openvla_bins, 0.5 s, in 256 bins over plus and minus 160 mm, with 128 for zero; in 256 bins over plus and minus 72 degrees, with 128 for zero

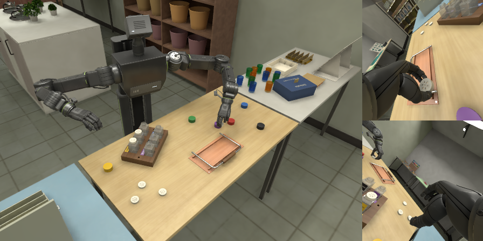R -382 30 1116, 45 80 40, 82 -20 -53, 55, tips 13 6 105, 18 73 106, 3 73 105, -10 73 102, -23 75 92. L 221 14 1418, -1 79 61, 36 -57 74, 29, tips 13 -19 104, 20 -60 106, 5 -60 105, -8 -36 47, -18 -35 43. Base. Camera 970, 2 -79 -61

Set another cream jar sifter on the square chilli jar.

128 128 128 128 128 128 174 128 128 128 128 128 128 128 128 128 128 128 128 128 128 128 29 119 114 127 156 150 44 128 130 129 129 127 127 128 128 128 128 128 128 128 128 128 128 128 128
